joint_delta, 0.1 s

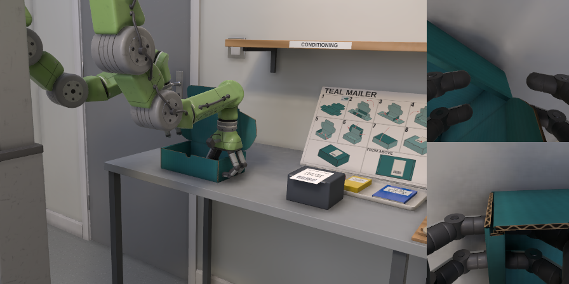R joints 0 8 17 74 141 120 50, 515 -188 810, 2 3 -100, 1 100 3, 6, tips 19 -12 126, 18 10 126, -18 10 125, -18 -12 126. L joints -15 6 28 77 143 116 16, 570 60 904, 27 -9 -96, 75 64 15, 49, tips 18 33 131, 18 -33 131, -18 -32 131, -18 34 132. Torso joints 773. Base. Camera -558 -908 1211, 79 57 -22, 58 -81 2

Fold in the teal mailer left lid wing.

R500503493494506490508494t500509495i500485489m500486492r500517489 L494496497506499491518499t500500500i500500500m500500500r500498500 B500500500
